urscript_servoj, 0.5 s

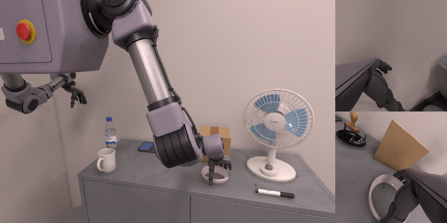R joints -18 23 87 9 -34 23, 359 -450 18, 0 0 -100, 97 -26 0, 96, tips 15 -17 120, 27 114 119, 5 108 124, -16 109 121, -40 104 102. L joints 23 24 89 24 -75 0, 593 425 263, 0 0 -100, -100 0 0, 96, tips 15 12 123, 26 -105 124, 5 -106 125, -16 -106 122, -40 -102 103. Torso joints 722. Base. Camera -423 -442 516, 94 25 -25, 25 -97 -2
servoj([-0.3123, 0.4041, 1.5139, 0.1600, -0.5901, 0.3999]) # right
rq_move(0) # right
set_thumb([0.015, -0.017, 0.120]) # right
set_index([0.027, 0.114, 0.119]) # right
set_middle([0.005, 0.108, 0.124]) # right
set_ring([-0.016, 0.109, 0.121]) # right
set_little([-0.040, 0.104, 0.102]) # right
servoj([0.4063, 0.4175, 1.5505, 0.4195, -1.3130, -0.0085]) # left
rq_move(0) # left
set_thumb([0.015, 0.012, 0.123]) # left
set_index([0.026, -0.105, 0.124]) # left
set_middle([0.005, -0.106, 0.125]) # left
set_ring([-0.016, -0.106, 0.122]) # left
set_little([-0.040, -0.102, 0.103]) # left
set_torso([0.722])
set_base([0.000, 0.000, 0.0000])

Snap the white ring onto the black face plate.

servoj([-0.3600, 0.4474, 1.6503, 0.1527, -0.6764, 0.4557]) # right
rq_move(13) # right
set_thumb([0.015, -0.001, 0.124]) # right
set_index([0.026, 0.102, 0.124]) # right
set_middle([0.005, 0.098, 0.126]) # right
set_ring([-0.016, 0.103, 0.122]) # right
set_little([-0.040, 0.101, 0.104]) # right
